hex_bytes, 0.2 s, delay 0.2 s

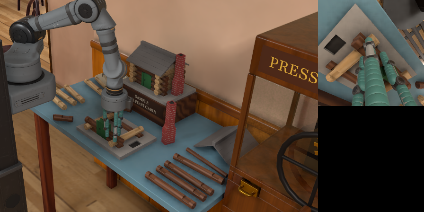R -123 938 1370, -1 100 0, -69 0 -72, 39. Base. Camera 997, 3 50 87, 100 -7 0

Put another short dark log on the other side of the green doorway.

8047FA80080080080093C800800800
